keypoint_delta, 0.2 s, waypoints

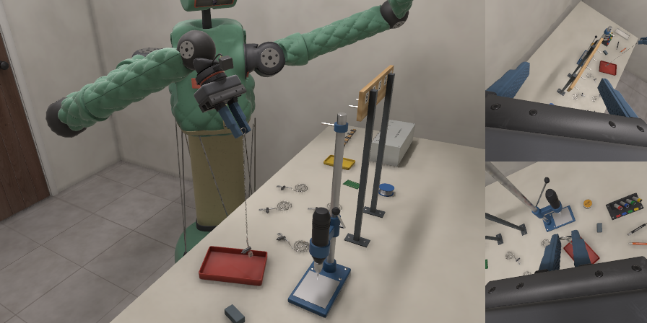R -17 343 828, 46 79 -41, -66 0 -75, 19. L 472 73 1159, -11 67 -73, -99 0 16, 110. Camera 754, -2 46 89, 100 4 0

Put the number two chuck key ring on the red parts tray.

R480540500497500497503500503 L500500500500500500500500500
